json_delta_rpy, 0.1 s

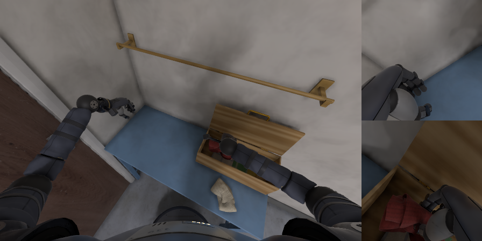R 492 -234 128, 2 -1 -100, 89 -46 2, 13, tips 14 33 124, 21 61 125, 4 61 125, -13 57 122, -28 57 109. L 604 273 278, 8 -14 -99, -88 45 -14, 24, tips 15 -27 124, 21 -66 125, 4 -66 126, -13 -66 122, -28 -69 109. Base. Head 0 52. Camera 125 0 835, 61 0 -79, 0 -100 0

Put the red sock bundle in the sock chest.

{"right": {"position": {"x": 0.5, "y": 0.1, "z": -11.1}, "grip": 0.00}}
